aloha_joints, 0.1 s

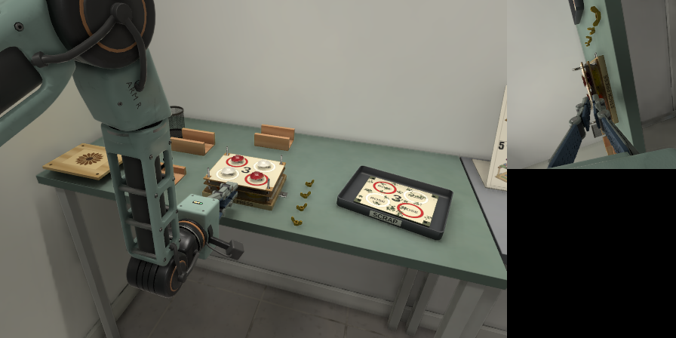R joints 10 59 1 122 -15 -82 -92, 657 -26 58, 98 10 -14, -14 -2 -99, 8. Torso joints 302. Base. Camera 118 -325 478, 79 35 -51, 42 -91 1
[0.179, 1.031, 0.024, 2.124, -0.270, -1.434, -1.600, 0.06, 0.302, 0.000, 0.000, 0.000]

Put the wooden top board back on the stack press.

[0.180, 1.032, 0.024, 2.122, -0.270, -1.435, -1.600, 0.07, 0.302, 0.000, 0.000, 0.000]
